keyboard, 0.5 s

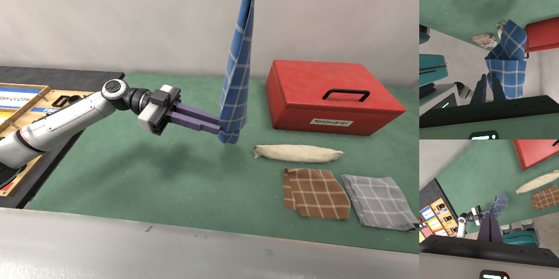R 69 22 299, -29 95 9, 74 28 -62, 2. L 15 272 237, 95 12 -29, 29 0 96, 15. Base. Head 6 54. Camera 1270, 0 81 58, 100 0 0

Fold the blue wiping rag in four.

R> x2 L> s2 q2 z6
